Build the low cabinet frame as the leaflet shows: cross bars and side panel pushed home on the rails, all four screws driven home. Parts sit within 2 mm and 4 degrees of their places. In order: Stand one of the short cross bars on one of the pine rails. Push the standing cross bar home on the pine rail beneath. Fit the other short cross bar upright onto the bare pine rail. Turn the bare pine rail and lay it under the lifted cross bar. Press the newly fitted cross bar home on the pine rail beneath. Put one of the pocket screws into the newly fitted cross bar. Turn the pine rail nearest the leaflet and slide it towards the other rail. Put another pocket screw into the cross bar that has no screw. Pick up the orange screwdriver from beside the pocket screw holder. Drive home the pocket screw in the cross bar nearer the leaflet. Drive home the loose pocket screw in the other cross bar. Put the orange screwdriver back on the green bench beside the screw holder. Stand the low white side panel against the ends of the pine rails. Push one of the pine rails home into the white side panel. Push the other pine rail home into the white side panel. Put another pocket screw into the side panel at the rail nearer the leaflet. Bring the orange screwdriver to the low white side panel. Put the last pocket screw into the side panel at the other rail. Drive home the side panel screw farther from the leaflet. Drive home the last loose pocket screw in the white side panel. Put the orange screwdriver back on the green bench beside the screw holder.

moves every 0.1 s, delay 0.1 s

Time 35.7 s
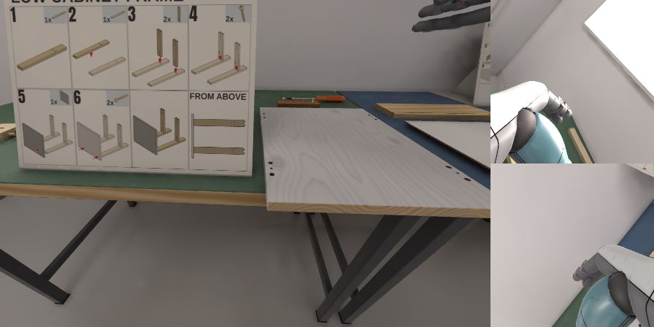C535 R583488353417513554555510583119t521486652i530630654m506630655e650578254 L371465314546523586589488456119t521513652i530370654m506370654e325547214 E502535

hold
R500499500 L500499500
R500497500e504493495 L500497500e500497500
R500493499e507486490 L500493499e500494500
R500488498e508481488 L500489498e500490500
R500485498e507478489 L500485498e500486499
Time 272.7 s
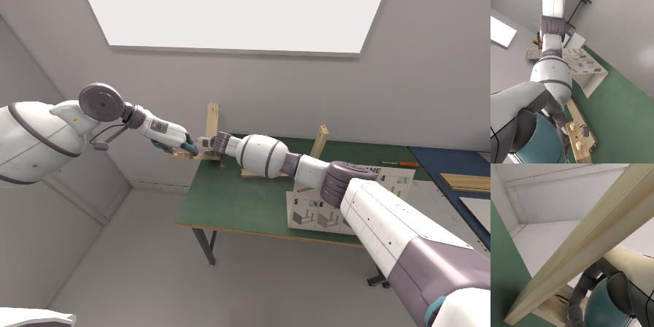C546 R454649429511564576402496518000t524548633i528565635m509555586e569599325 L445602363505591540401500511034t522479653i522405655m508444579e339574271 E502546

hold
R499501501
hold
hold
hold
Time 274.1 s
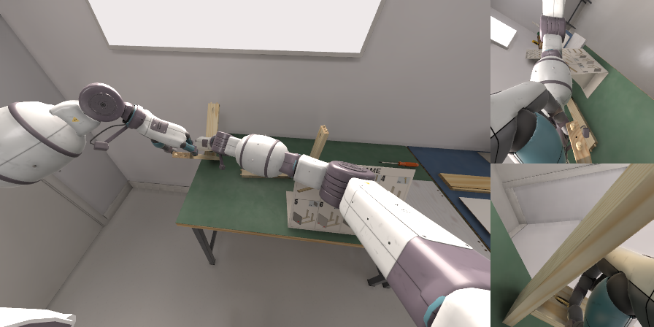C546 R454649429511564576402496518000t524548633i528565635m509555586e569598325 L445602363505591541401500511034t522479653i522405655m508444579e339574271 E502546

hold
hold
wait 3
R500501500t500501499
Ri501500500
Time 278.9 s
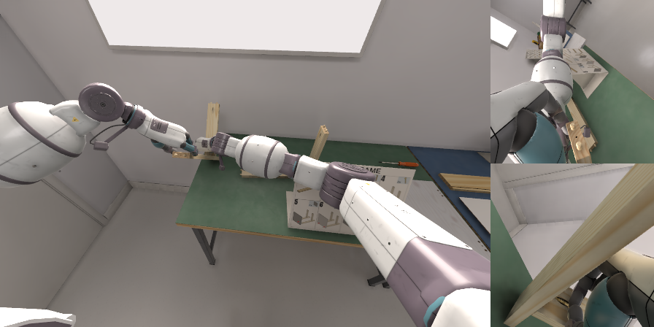C546 R453650428511564576402496518000t524548633i528565635m509555586e569599324 L445602363505591540401500511034t522479653i522405655m508444579e339574271 E502546

hold
hold
hold
R500499499
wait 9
R500499499
hold
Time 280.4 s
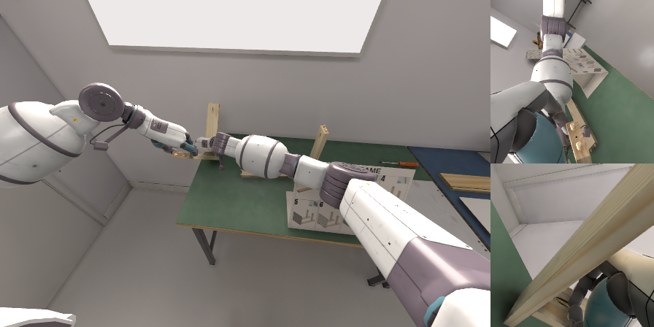C546 R453650428511564576402496518000t524548633i528565635m509555586e569599324 L445602363505591540401500511034t522479653i522405655m508444579e339574271 E502546

hold
hold
R500499500
R500497500500499501500
R498496504499497504500
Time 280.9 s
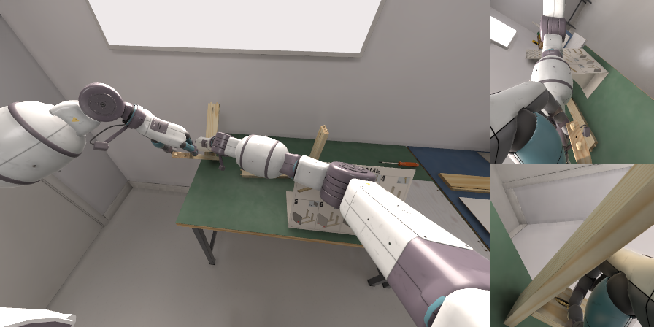C546 R453649428511564576402496518000t524548633i528565635m509555586e569599324 L445602363505591540401500511034t522479653i522405655m508444579e339574271 E502546

R496496508499495506500
R497499508499496505500
R499502506
R500503503500499501500
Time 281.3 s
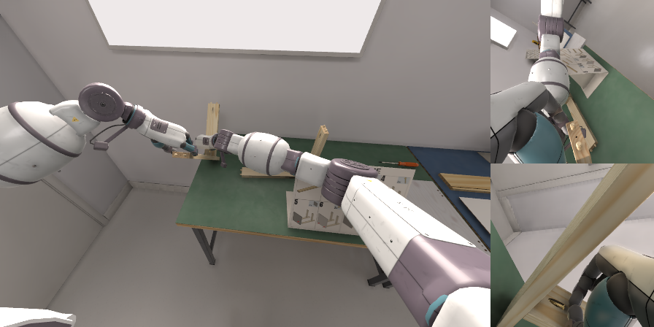C546 R452648430503566575401490513000t524548633i528565635m509555586e570597325 L445602363505591540401500511034t522479653i522405655m508444579e339574271 E502546

R501502501
R501503499
R500502498
hold
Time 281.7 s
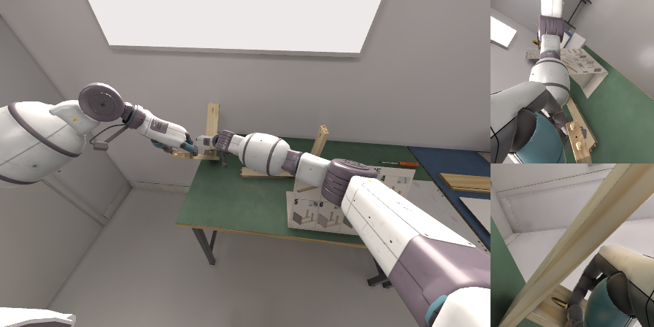C546 R452650431502565576401489512000t524548633i528565635m509555586e570597325 L445602363505591540401500511034t522479653i522405655m508444579e339574271 E502546

R499500499
hold
hold
hold
R500501499
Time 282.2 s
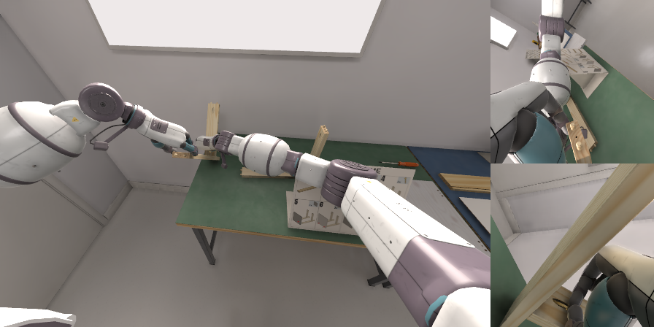C546 R452650430502565576401489512000t524548633i528565635m509555586e570597325 L445602363505591540401500511034t522479653i522405655m508444579e339574271 E502546

hold
R500502499
R500501499
hold
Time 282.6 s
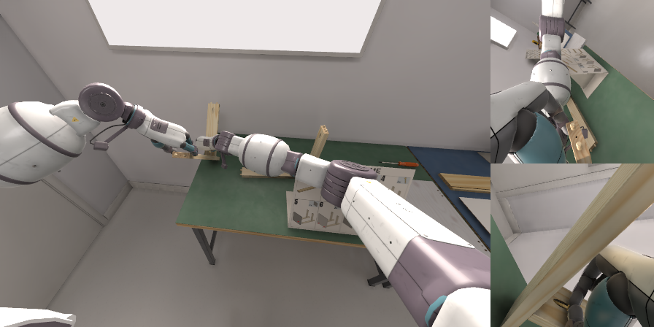C546 R452650430502565576401489512000t523548632i528565635m509555586e570598325 L445602363505591540401500511034t522479653i522405655m508444579e339574271 E502546

Rt501503499i500498499
Rt502506498i501495498m500500499
Rt502507497i501494497m500500497
Rm500500496
Ri501494497
R500501499m500500497
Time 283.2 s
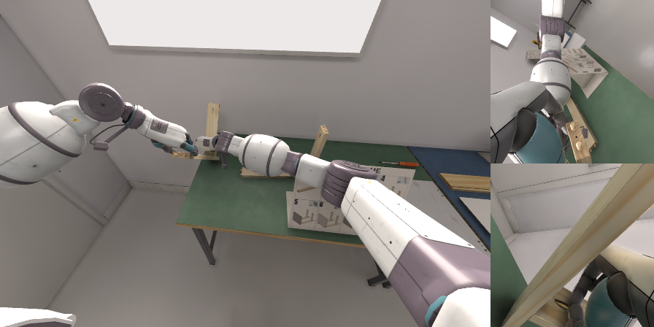C546 R452650430502565576401489512000t523549632i528564635m509555583e570598325 L445602363505591540401500511034t522479653i522405655m508444579e339574271 E502546

R500502499m500501497
Rt502506498
R500502499t502503499i501497498m500501500
Ri501497499m500500503
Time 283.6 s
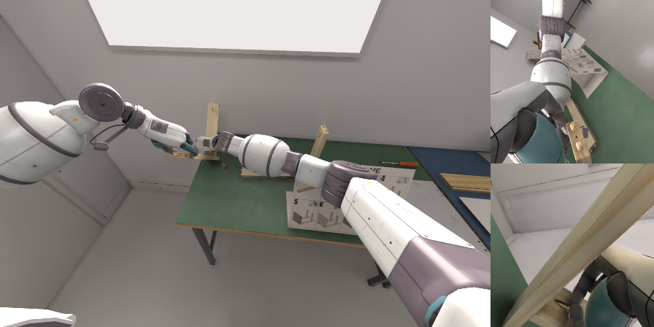C546 R452650430502565576401489512000t523549632i528564635m509555579e570598325 L445602363505591540401500511034t522479653i522405655m508444579e339574271 E502546

Rm500499504
Ri500497499m500499504
hold
R500502500m500500502
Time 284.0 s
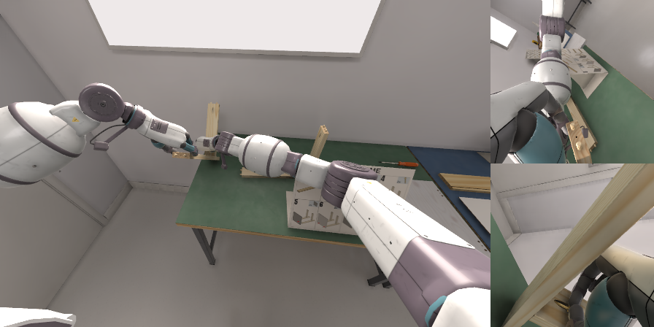C546 R452650430502565576401489512000t523549632i528564635m509555584e570598325 L445602363505591540401500511034t522479653i522405655m508444579e339574271 E502546

R500501501
R500499502
R500497501
R500496498500501498500
R500496495500508491500
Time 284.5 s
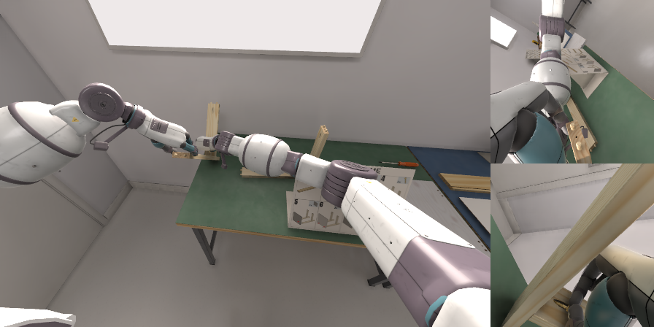C546 R452650430502565576401489512000t524549633i528564635m509555585e570598325 L445602363505591540401500511034t522479653i522405655m508444579e339574271 E502546

R501496494500514485500t501504499i501496498m500500499
R500498495500512488500t501505498m500500498
R501500498i501495497m500500497
R502503500t501506497
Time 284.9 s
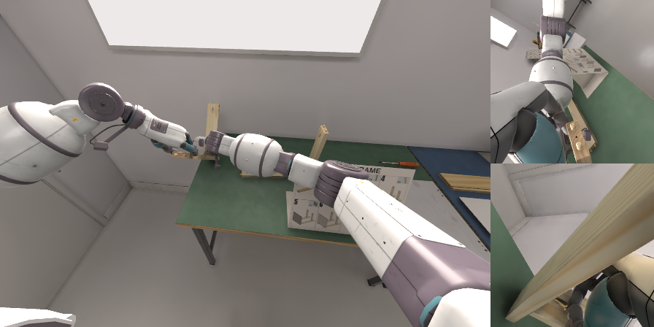C546 R453648428521564574403503525000t524549633i528564635m509555584e564598325 L445602363505591541401500511034t522479653i522405655m508444579e339574271 E502546

R502502501i501494497m500501497
R501501502t501503499i500498499m500500496
Rt501501499i500499499m500500499
R500502501m500500502
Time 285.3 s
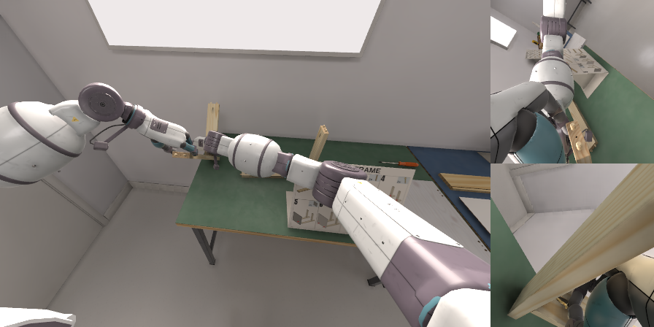C546 R453649428522564574404504526000t524549633i528564635m509555580e563599325 L445602363505591541401500511034t522479653i522405655m508444579e339574271 E502546

Rt501501499i501500499m500500504
R501502501m500500504
Rt500501500
hold
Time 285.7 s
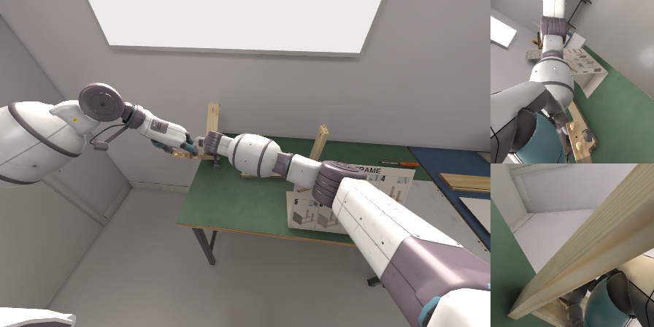C546 R454649428523564574404504526000t524549632i529565634m509555583e564599325 L446602363505591541401500511034t522479653i522405655m508444579e339574271 E502546

Rm500500501
R500500501
hold
hold
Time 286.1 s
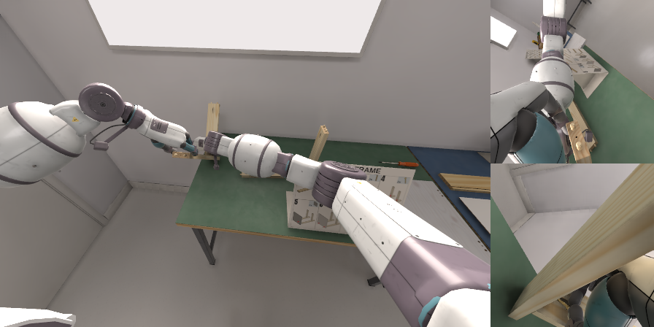C546 R454649428523564574404504526000t524548633i529565634m509555585e564599325 L445602363505591541401500511034t522479653i522405655m508444579e339574271 E502546

R499500501
hold
R499501500
hold
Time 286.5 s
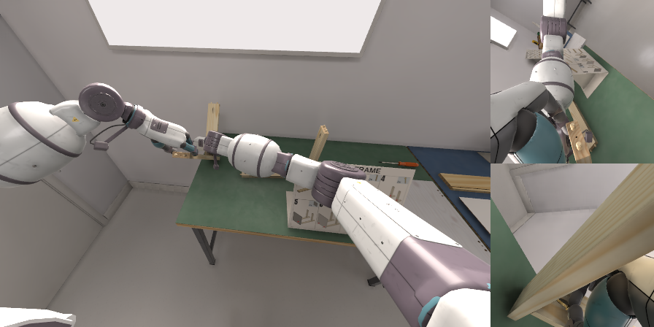C546 R453649429523564574404504526000t524548633i529565634m509555585e563599325 L445602363505591540401500511034t522479653i522405655m508444579e339574271 E502546

R500501500
hold
hold
hold
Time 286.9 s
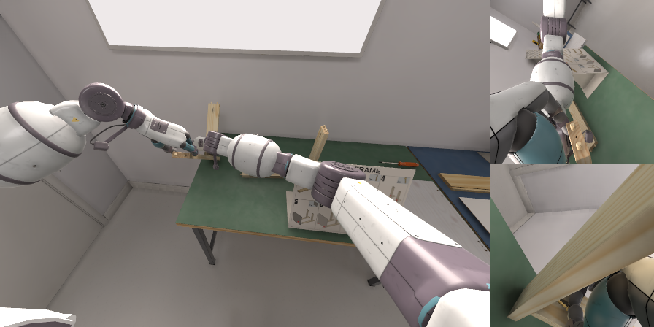C546 R453649428523564574404504526000t524548633i529565634m509555585e563599325 L445602363505591540401500511034t522479653i522405655m508444579e339574271 E502546

R499500500
hold
R499500500
R499500500
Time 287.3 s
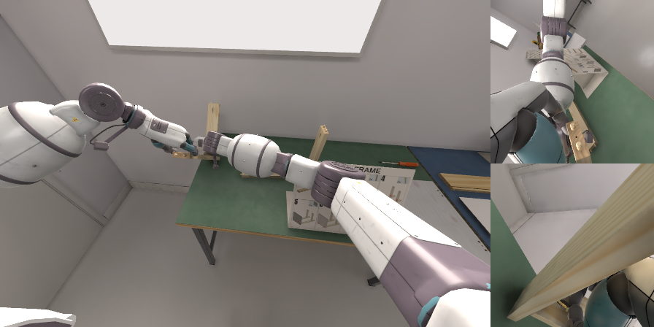C546 R453649429523564574404504526000t524548633i529565635m509555585e563599325 L445602363505591540401500511034t522479653i522405655m508444579e339574271 E502546

hold
hold
Ri500498500
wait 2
R500499499
R500498498e502497502
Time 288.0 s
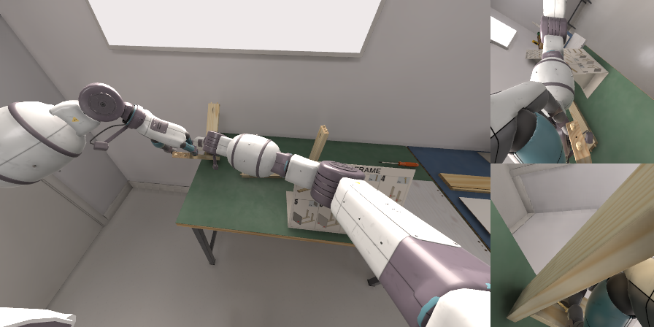C546 R453649429523564574404504526000t523548633i529565635m509555585e563599325 L445602363505591540401500511034t522479653i522405655m508444579e339574271 E502546

R500497497t501502499i500499499
R500497496501498502500t501501499i500500499m500500501
R501499495501494506500t500498500i499504500m500499504
R502501495501491509500t501494500i499509500m499500507
